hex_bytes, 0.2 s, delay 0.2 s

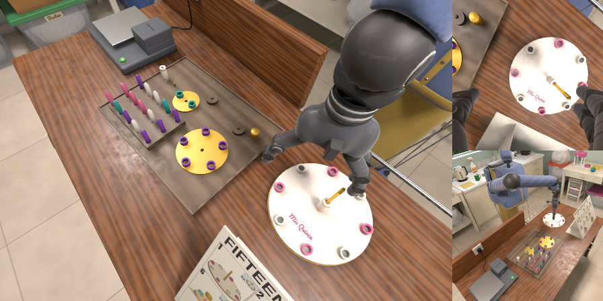R 166 408 195, 4 100 -1, 94 -4 -35, 151, tips 0 -87 177, 15 86 178, -15 86 178. Camera 594, 0 86 50, 100 0 0

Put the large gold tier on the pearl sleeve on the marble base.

8166BF87080E81686C031800800800800800800800800800
